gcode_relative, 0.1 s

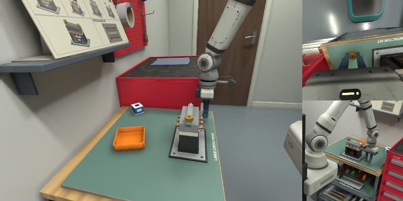R 421 -196 849, -1 1 -100, 0 100 1, 23. Base. Camera 429 458 1199, 31 -86 -40, -95 -31 -7

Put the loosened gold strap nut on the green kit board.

G91 G1 X0.4 Y-0.5 Z-4.6 A0.2 B0.0 C-0.1 S13.0
